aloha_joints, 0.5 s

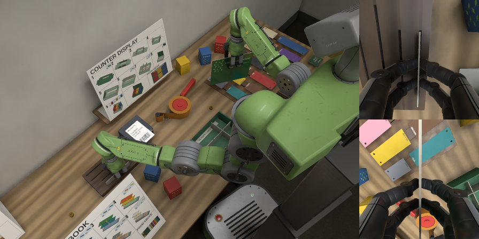R joints -6 -3 80 35 120 148 -38, 541 -152 231, 0 0 -100, -96 29 -1, 0, tips 18 -4 146, 18 7 145, -18 6 146, -18 -5 146. L joints 42 3 57 30 35 -109 8, 434 519 54, 0 0 -100, -97 -26 0, 0, tips 18 7 147, 18 -9 147, -18 -9 147, -18 7 147. Torso joints 779. Base. Camera -158 577 1272, 46 -29 -84, -55 -84 -1
[0.739, 0.045, 1.002, 0.521, 0.615, -1.907, 0.137, 0.00, 0.018, 0.007, 0.147, 0.018, -0.009, 0.147, -0.018, -0.009, 0.147, -0.018, 0.007, 0.147, -0.098, -0.044, 1.402, 0.617, 2.087, 2.585, -0.664, 0.00, 0.018, -0.004, 0.146, 0.018, 0.007, 0.145, -0.018, 0.006, 0.146, -0.018, -0.005, 0.146, 0.779, 0.000, 0.000, 0.000]

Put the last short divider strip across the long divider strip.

[0.720, -0.067, 1.238, 0.555, 0.740, -2.137, 0.115, 0.00, 0.018, -0.016, 0.134, 0.018, 0.022, 0.128, -0.018, 0.020, 0.129, -0.018, -0.025, 0.127, -0.098, -0.046, 1.404, 0.617, 2.087, 2.586, -0.666, 0.00, 0.018, 0.018, 0.133, 0.018, -0.024, 0.125, -0.018, -0.023, 0.129, -0.018, 0.022, 0.130, 0.778, 0.000, 0.000, 0.000]
